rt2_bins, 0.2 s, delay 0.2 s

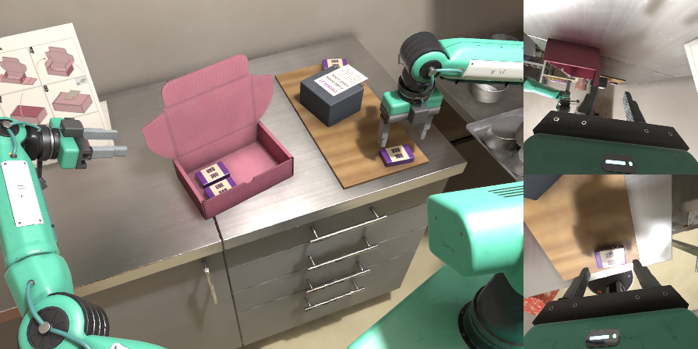R 436 -307 82, -1 -1 -100, -41 -91 1, 81. L 768 215 134, -7 -86 -50, 100 -8 0, 48. Base. Camera 48 333 786, 54 -36 -76, -60 -80 -4

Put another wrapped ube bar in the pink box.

0 128 128 113 128 128 128 66 128 128 128 128 128 128 144 128 128 128
